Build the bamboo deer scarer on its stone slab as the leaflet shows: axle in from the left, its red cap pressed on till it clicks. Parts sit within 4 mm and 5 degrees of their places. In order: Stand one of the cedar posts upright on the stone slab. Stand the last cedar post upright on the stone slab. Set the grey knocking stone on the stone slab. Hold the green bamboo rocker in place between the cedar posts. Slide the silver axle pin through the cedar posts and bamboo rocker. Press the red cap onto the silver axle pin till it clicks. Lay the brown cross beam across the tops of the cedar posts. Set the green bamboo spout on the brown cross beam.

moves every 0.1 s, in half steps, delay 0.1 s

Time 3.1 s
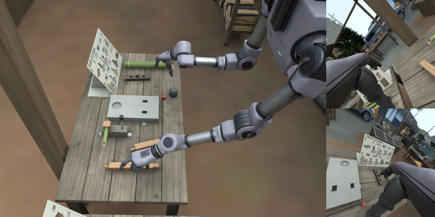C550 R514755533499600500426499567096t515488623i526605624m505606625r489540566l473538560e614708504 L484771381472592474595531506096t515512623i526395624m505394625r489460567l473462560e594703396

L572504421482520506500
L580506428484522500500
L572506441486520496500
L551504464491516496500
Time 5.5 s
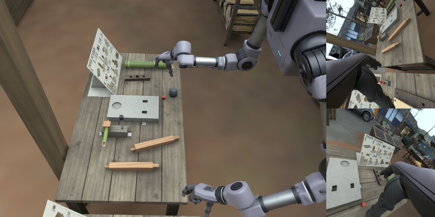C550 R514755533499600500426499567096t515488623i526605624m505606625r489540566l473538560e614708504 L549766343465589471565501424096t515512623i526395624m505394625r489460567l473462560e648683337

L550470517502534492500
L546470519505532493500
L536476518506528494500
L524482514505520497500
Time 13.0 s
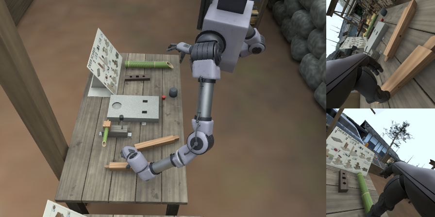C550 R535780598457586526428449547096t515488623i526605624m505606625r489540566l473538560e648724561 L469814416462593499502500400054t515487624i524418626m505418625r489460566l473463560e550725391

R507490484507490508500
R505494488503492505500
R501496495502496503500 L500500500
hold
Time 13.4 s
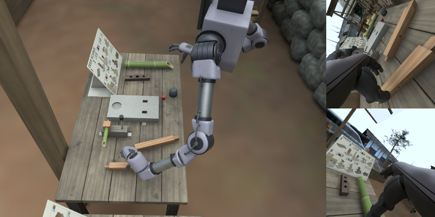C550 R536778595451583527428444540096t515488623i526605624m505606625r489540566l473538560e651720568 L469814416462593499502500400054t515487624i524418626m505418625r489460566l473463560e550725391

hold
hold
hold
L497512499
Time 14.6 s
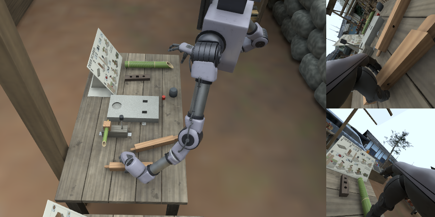C550 R536778595450582528428443539096t515488623i526605624m505606625r489540566l473538560e651719568 L466828416463593499502500400049t515485624i523421626m505421625r489460566l473463560e542734403

Lt500496500i499506500m500505500
Lt500496500i499506500m500505500
Lt500496500i499506500m500505500
Lt500496500i499506500m500505500
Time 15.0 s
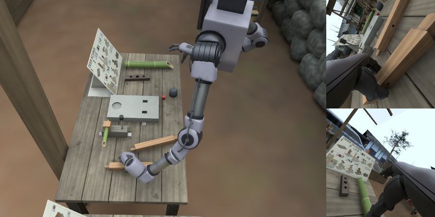C550 R536778595450582527428443539096t515488623i526605624m505606625r489540566l473538560e651719568 L466828416463593499502499400039t515481624i523427626m505427625r489460566l473463560e541734403

Lt500496500i499506500m500505500
Lt500496500i499506500m500505500
Lt500501500i500502499m500505500
Lt501483496i499510497m500507497r500500499l500500499
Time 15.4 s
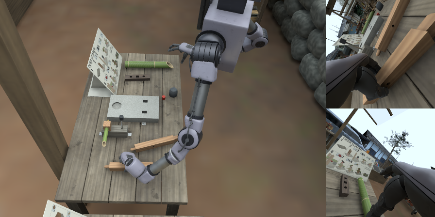C550 R536778595450582527428443539096t515488623i526605624m505606625r489540566l473538560e651719569 L466828416463593499503499400031t515479625i522433626m505432625r489460566l473463560e541734403

Lt503466488i499517494m500513494r500500497l500500497
Lt505453478i498523491m500519490
Lt506455480r500500497
L500498500i498525491m500521491r500500497l500500498
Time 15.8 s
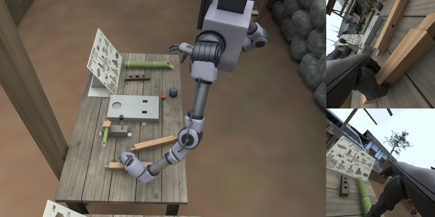C550 R536778595450582527428443539096t515488623i526605624m505606625r489540566l473538560e651719569 L466828416463593498503499400027t514476624i522434625m505433625r489460563l473462557e541734403

L500484500l500500498
L500466500r500500497l500500498
L500448500500500507500t507456479m500521490r500500497l500500498
L505440504502500515500
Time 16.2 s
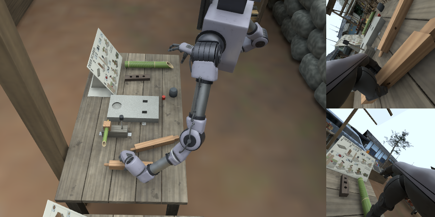C550 R536778595450582527428443539096t515488623i526605624m505606625r489540566l473538560e651719569 L466823416462593498503499400027t514476624i522434626m505433625r489460560l473463555e543732400

L512440512501500525500r500499497l500499498
L513444518500502532500
L516444523501502537500
L517444525501502537500i498525490r500499499l500499499
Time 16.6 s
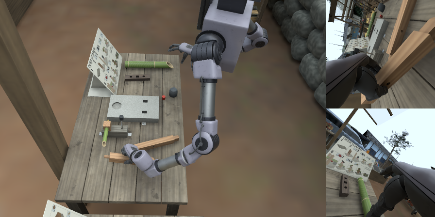C550 R536778595450582527428443539096t515488623i526605624m505606625r489540566l473538560e651719569 L467810419444583499502500400027t514476624i522434626m505433625r488459557l473462553e555725391

L518448527500500535500
L519452528500500535500
R500500500 L519458528500500532500r500498499l500499499
L516460528501500530500
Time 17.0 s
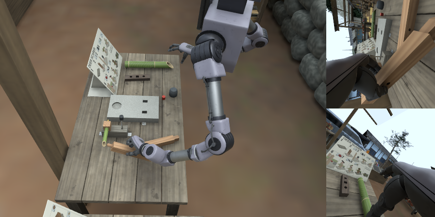C550 R536778595450582527428443539096t515488623i526605624m505606625r489540566l473538560e651719569 L471798425425566499502500400027t514476624i522434626m505433625r488458556l472461552e568720388

L516460528498502529500
L518458531499502531500
L520460535499500531500
L519460537499500531500
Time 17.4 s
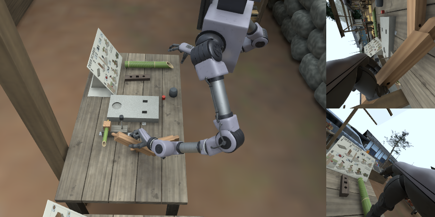C550 R536778594450582527428443539096t515488623i526605624m505606625r489540566l473538560e651719568 L474788431412548500501501400027t514476624i522434626m505433625r488457555l472460551e578718391

L521458541500500535500
L524456544499502538500
L525460546499502538500
L525460546499500538500
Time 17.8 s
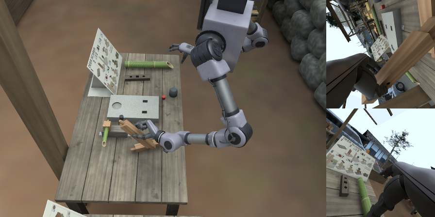C550 R536778594450582528428443539096t515488623i526605624m505606625r489540566l473538560e651719568 L479778440403523500500501400027t514476624i522434626m505433625r488457555l472460551e589720399

L525464546499500538500
L523468547499502538500
L522474545499502538500t508456480
L521478543501502537500
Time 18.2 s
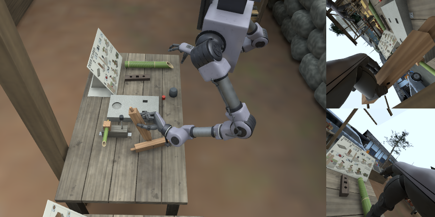C550 R536778595450582528428443539096t515488623i526605624m505606625r489540566l473538560e651719568 L484769451400495499501500400027t514476624i522434626m505433625r488456555l472460551e598725413

L519482544501502537500
L517486541500502535500
L513490530500502528500
L507494517501502518500
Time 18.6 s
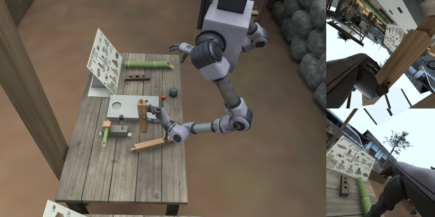C550 R536778595450582528428443539096t515488623i526605624m505606625r489540566l473538560e651719568 L489765460405468500500500400027t516476624i522433626m505434625r488456555l472460551e600730426

L504496507
L501498502499500503500
hold
hold
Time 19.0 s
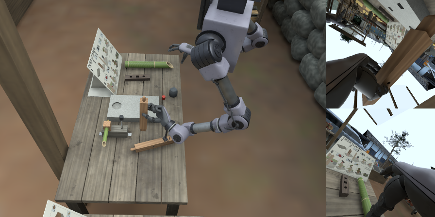C550 R536778594450582528428443539096t515488623i526605624m505606625r489540566l473538560e651719568 L490764461407463500499500400027t516476624i522434626m505434625r488456555l472460551e599732429

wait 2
B501498500
B503490500
L499500503 B507478501
Lt505456480 B512466501
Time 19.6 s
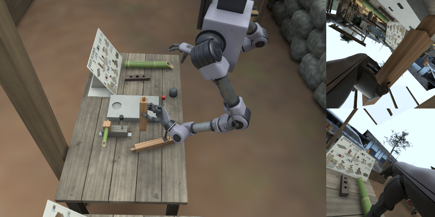C550 R536778595450582527428443539096t515488623i526605624m505606625r489540566l473538560e651719570 L490764462407463501499500400027t516476624i522434626m505434625r488456555l472460551e599732431

B516456501
B518448501
B520444501
B521441501
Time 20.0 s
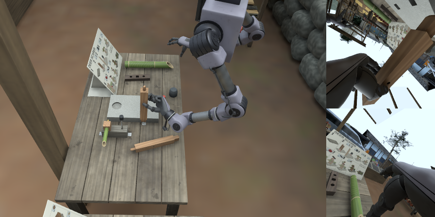C550 R535778615450582527428443539096t515488623i526605624m505606625r489540566l473538560e651719590 L489764482407463500500500400027t515476624i522434626m505434625r488456555l472460551e599732450

B521440501
B520442501
B519447501
B517453501
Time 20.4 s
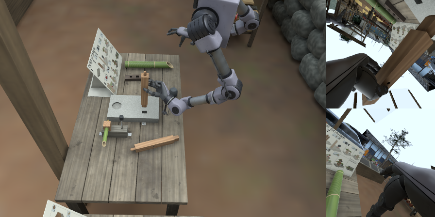C550 R535778643450582527428443539096t515488623i526605624m505606625r489540566l473538560e650719618 L489764510407463500500500400027t515476624i522434626m505434625r488456555l472460551e598732478

B513462500
B509473500
B506484500
hold
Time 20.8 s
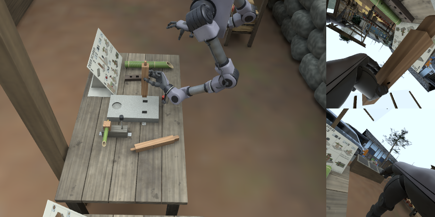C550 R534778662450582527428443538096t515488623i526605624m505606625r489540566l473538560e650719636 L489764528407463500500500400027t515476624i522434626m505434625r488456555l472460551e598732497

hold
hold
hold
hold
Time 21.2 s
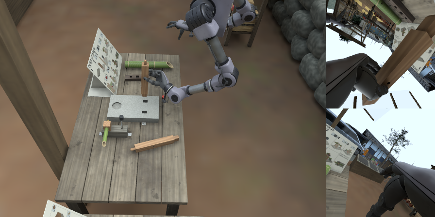C550 R534778662450582527428443539096t515488623i526605624m505606625r489540566l473538560e649719637 L488764529407463500500500400027t515476624i522434626m505434625r488457555l472460551e598732498

hold
hold
L500518507
L499538514
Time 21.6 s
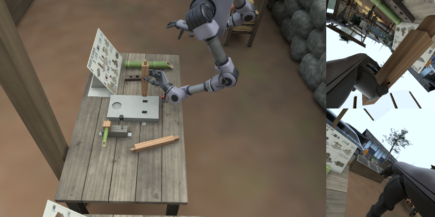C550 R534778663450582527428443539096t515488623i526605624m505606625r489540566l473538560e649719637 L488764529407463500500500400027t515476624i522434626m505434625r488456555l472460551e598732498

L498546513
L499544505
L500526500t504456480
L500508500
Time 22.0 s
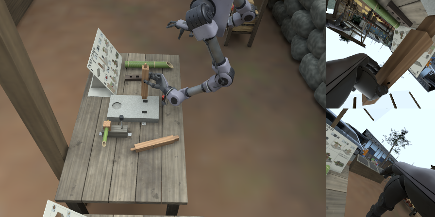C550 R534778663450582527428443539096t515488623i526605624m505606625r489540566l473538560e649719637 L488773531407463500500500400027t515476624i522434626m505434625r488457555l472460551e594736502

hold
hold
hold
L498504497499502498500
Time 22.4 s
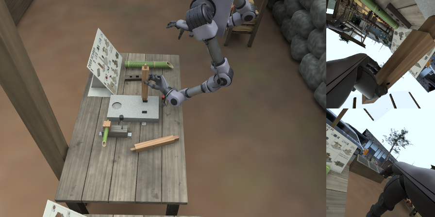C550 R534778663450582527428443539096t515488623i526605624m505606625r489540566l473538560e649719638 L488774532407463500500500400027t513476624i522434626m505433625r488456555l472460551e593736502

L497510495
L496514493499500498500
L497518495499500498500
L498520497
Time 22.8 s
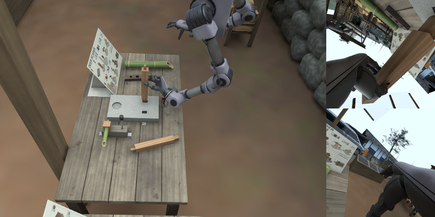C550 R534778663450582527428443539096t515488623i526605624m505606625r489540566l473538560e649719638 L488776531407464501500500400027t513476624i522434626m505433625r488456555l472460551e592737502

L497520499t507456480
L500524500499500498500
L503534498
L503540498
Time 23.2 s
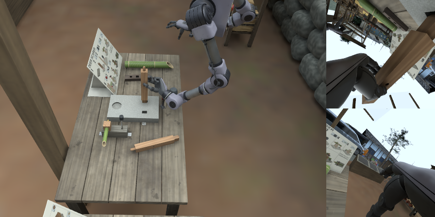C550 R534778663450582527428443539096t515488623i526605624m505606625r489540566l473538560e649719638 L487779530407463501499500400027t510476624i522434626m505433625r488456555l472460551e589738502

L504542500
L506536499
L506524499t511458480
hold
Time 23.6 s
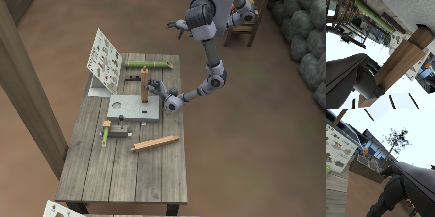C550 R534778663450582527428443539096t515488623i526605624m505606625r489540566l473538560e649719638 L487785530407463501499500400024t505474623i522434626m505435624r488457555l472460551e586740504

L506518499
hold
hold
L508512498
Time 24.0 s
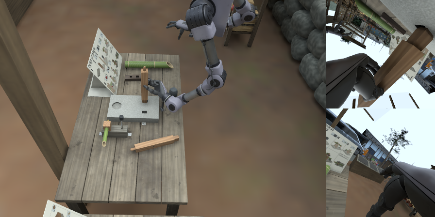C550 R534778663450582527428443539096t515488623i526605624m505606625r489540566l473538560e649719638 L487785530407463501499500400024t504474623i522434626m505435624r488456555l472460551e585741504

L507504500
L506494499
L504484500
L501482502503504501500
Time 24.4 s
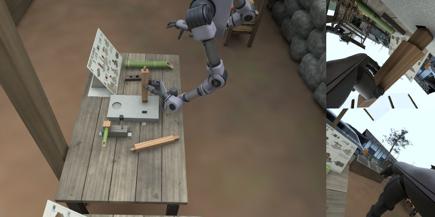C550 R534778663450582527428443538096t515488623i526605624m505606625r489540566l473538560e649720638 L487784530407464501499499400024t506474623i522434626m505435624r488456555l472460551e587740503

L498486504504508502500t512459481m500518491
L498492504
L498496501501504502500
L498498501t512456479i498528489m500522490
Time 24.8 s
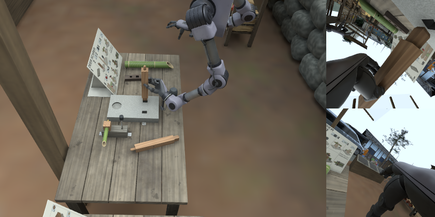C550 R534778663450582527428443538096t515488623i526605624m505606625r489540566l473538560e649719638 L487782531407464504496500400024t507474623i522434626m505435624r488457555l472460551e587739502

hold
hold
hold
hold
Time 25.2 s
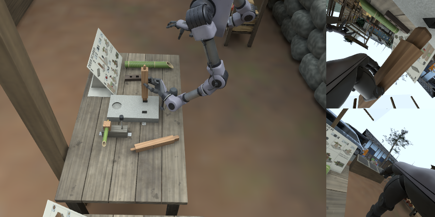C550 R534778663450582527428443538096t515488623i526605624m505606625r489540566l473538560e649719638 L487781531407463505494501400024t505473623i522434626m505435625r488456555l472460551e587739502

L500504500498502501500
L502510499497504499500t512456480
L502514499497504499500
L500516500
